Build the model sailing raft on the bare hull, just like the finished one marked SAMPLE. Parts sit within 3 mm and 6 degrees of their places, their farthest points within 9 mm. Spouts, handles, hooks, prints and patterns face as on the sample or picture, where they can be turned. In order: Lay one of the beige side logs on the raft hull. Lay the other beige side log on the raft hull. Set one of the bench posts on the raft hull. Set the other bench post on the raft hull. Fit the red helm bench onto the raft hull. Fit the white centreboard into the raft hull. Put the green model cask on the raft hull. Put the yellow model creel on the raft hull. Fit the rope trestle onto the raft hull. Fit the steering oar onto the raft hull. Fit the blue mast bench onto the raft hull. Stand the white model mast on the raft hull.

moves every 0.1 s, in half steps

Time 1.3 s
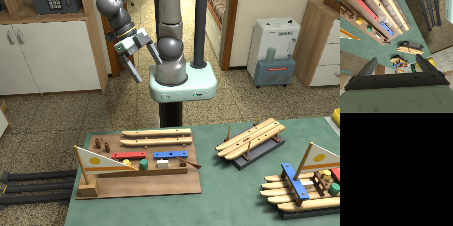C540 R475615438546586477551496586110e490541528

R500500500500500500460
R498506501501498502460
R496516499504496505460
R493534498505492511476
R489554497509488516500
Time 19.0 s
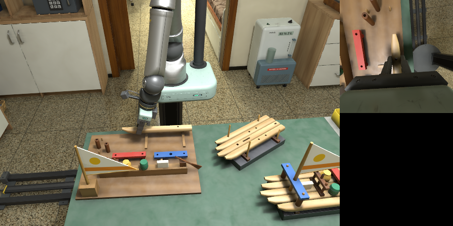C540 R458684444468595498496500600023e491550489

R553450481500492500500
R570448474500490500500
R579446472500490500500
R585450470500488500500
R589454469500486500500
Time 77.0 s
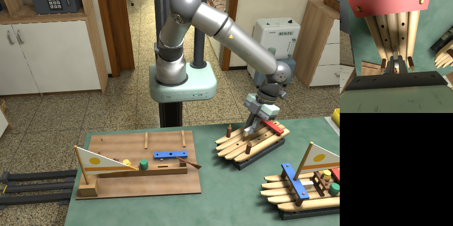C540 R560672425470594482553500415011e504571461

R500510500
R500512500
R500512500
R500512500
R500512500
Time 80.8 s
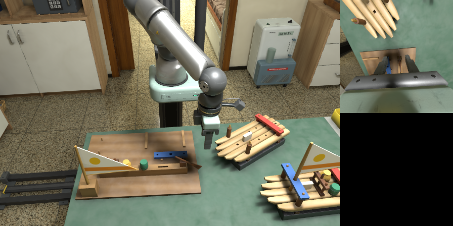C540 R516661403500600500501500400050e468566469

R412518481499530482500e436506522
R410520483497530482500e434508525
R409522486497530480500
R408524488497530480500
R407524493495530483500
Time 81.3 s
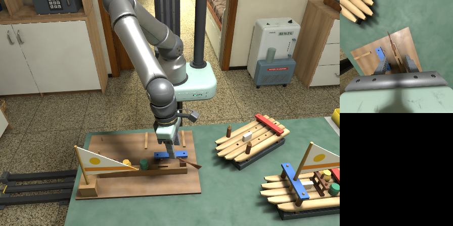C540 R491667399517598495472500404050e449569476

R405526495495530483500
R406528497493530483500
R416526496492526486500
R432522500492522488500
R452516501495514491500
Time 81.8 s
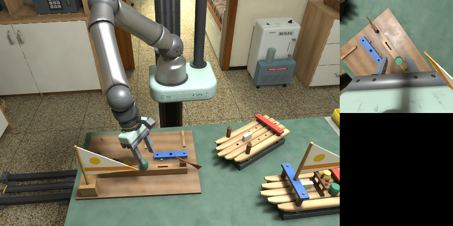C540 R468674399529594483449500414050e434573485

R471508500498508494500
R489504499499504498500
hold
R500500500
hold
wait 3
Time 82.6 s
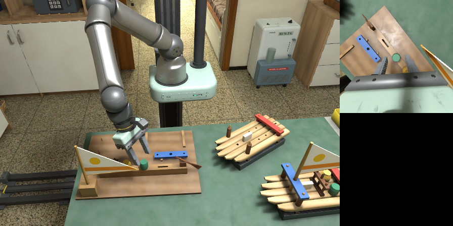C540 R466674399530594482447500415050e432575487

R500510500
R500522500
R500534500
R501540502e488522487
R501534502
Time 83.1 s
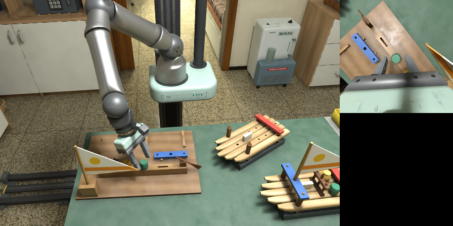C540 R466681399530594482447500415050e430578484

R500522500
R502510499
R499504498
hold
R500500500500500500465
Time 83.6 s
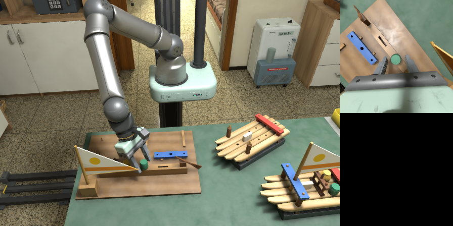C540 R466684399530594482447500415050e430580483

hold
hold
hold
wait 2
R500488500
R500476500
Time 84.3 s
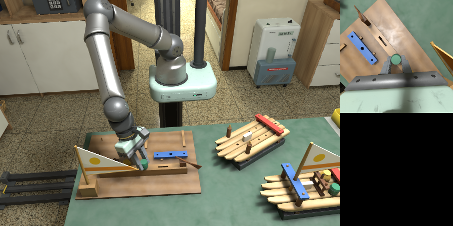C540 R466683399530594482447500415026e430579483

R501464502
R507456502
R524454506500496500500
R547456512500494500500
R570456520500492500500
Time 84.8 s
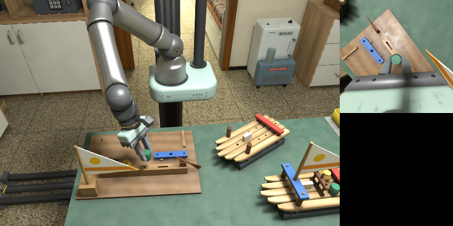C540 R470673400530594482449500414026e434573487

R586456524500488500500
R594458526500488500500
R597462527502488499500
R599468528502486499500e533478499
R599472528499486498500
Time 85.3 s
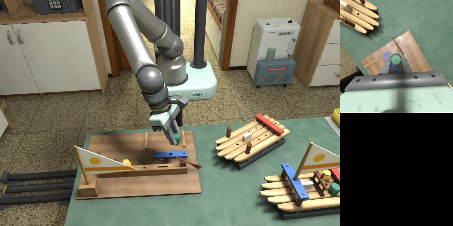C540 R497661407531594486459500409026e445564488

R601476528499486498500
R604480529500486500500
R603488527500486500500
R604492529500486500500
R604500529500486500500
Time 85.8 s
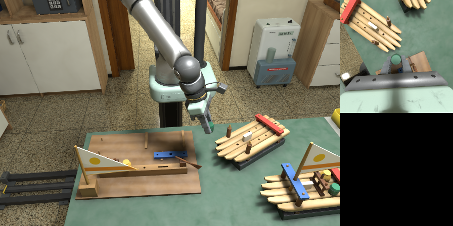C540 R523657414533594490470500404026e457559485

R604504529499486498500
R601510528499488498500
R599516528502488499500e547512460
R602522530502486499500
R599528527500486500500
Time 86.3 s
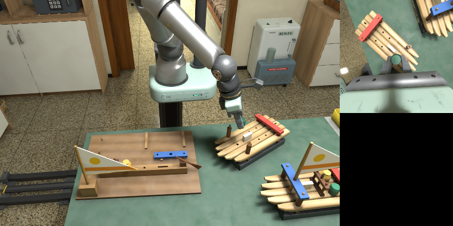C540 R554660423534594495484501401026e471561474

R599532527498488501500
R592538526500488500500
R579540524499490498500
R563540518499492498500
R539534512
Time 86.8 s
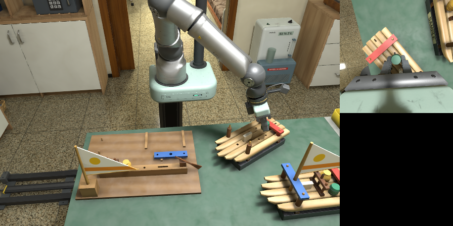C540 R576670429535594498494500400026e488567464

R516524504500498500500
R504512501
hold
hold
hold
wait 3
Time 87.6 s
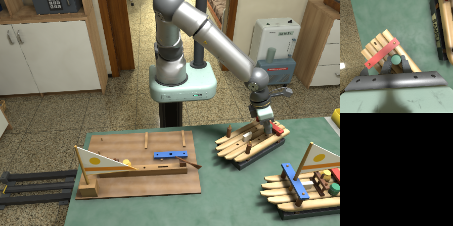C540 R580674430535594499496500400026e491569462

R500502500
R499506502
R499510502
R501510502
R500512500498500501500
